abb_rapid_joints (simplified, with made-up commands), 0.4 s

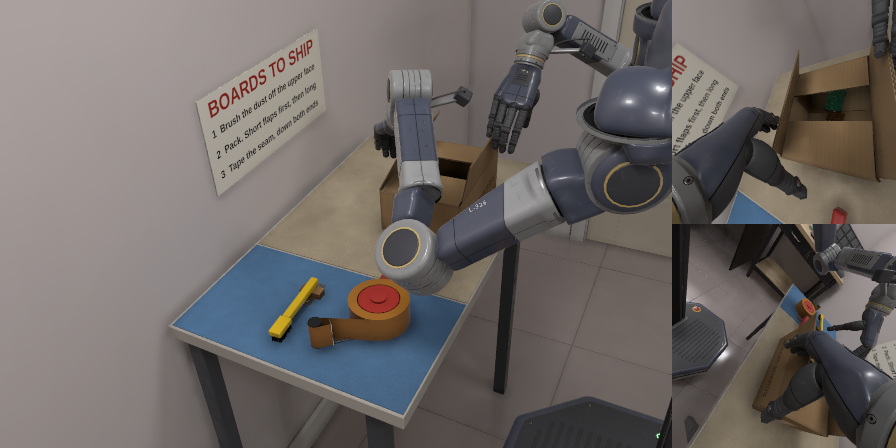R joints 78 57 -67 119 98 -99 -53, 331 -212 166, 10 0 -100, -1 100 0, 96, tips 15 -12 123, 21 106 124, 4 106 126, -11 108 121, -28 105 102. L joints 21 62 -62 95 56 -80 8, 494 -18 164, 0 0 -100, -62 78 0, 96, tips 15 12 123, 20 -108 123, 3 -106 126, -12 -107 122, -28 -105 102. Torso joints 555. Base. Camera 15 971 788, 46 -69 -57, -86 -50 -9
T_ROB_R: MoveAbsJ [77.7,56.8,-67.0,119.0,97.8,-98.8,-53.4], v10, fine, tool0;
T_ROB_R: g_MoveTo 96.0;
T_ROB_R: Set_thumb [15.2,-12.3,123.0];
T_ROB_R: Set_index [20.9,106.0,123.8];
T_ROB_R: Set_middle [4.1,106.3,125.8];
T_ROB_R: Set_ring [-10.6,107.6,121.2];
T_ROB_R: Set_little [-28.0,104.6,102.1];
T_ROB_L: MoveAbsJ [20.7,62.5,-62.1,95.2,56.1,-80.2,8.1], v10, fine, tool0;
T_ROB_L: g_MoveTo 96.0;
T_ROB_L: Set_thumb [15.2,12.1,123.1];
T_ROB_L: Set_index [19.9,-108.1,123.1];
T_ROB_L: Set_middle [3.4,-106.1,125.8];
T_ROB_L: Set_ring [-12.2,-107.1,121.9];
T_ROB_L: Set_little [-27.8,-104.8,101.9];
Set_torso [554.8];
Set_base [0.0,0.0,0.0];

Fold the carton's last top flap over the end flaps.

T_ROB_R: MoveAbsJ [66.5,61.2,-66.6,104.3,97.1,-96.8,-55.1], v150, fine, tool0;
T_ROB_R: Set_thumb [15.0,-11.8,122.5];
T_ROB_R: Set_middle [4.0,106.3,125.8];
T_ROB_R: Set_ring [-15.0,106.4,121.4];
T_ROB_R: Set_little [-28.2,104.3,102.2];
T_ROB_L: MoveAbsJ [22.1,59.7,-64.7,100.2,52.9,-80.9,12.1], v80, fine, tool0;
T_ROB_L: Set_thumb [15.2,11.6,123.4];
T_ROB_L: Set_index [23.1,-110.1,122.1];
T_ROB_L: Set_middle [4.0,-106.9,125.4];
T_ROB_L: Set_little [-27.8,-104.9,102.0];
Set_base [0.2,-0.1,0.0];
